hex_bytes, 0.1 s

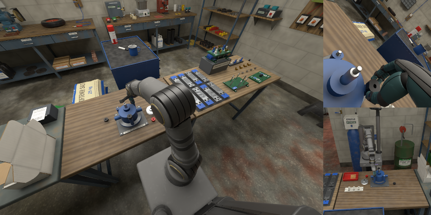R -194 529 481, 0 100 -1, -49 1 87, 23, tips 12 21 104, 20 56 105, 5 57 105. Base. Camera 660, 0 78 63, 100 0 0

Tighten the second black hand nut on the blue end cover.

7FB8037FA7FC7F9A2AE7B800800800800800800800800800800800800
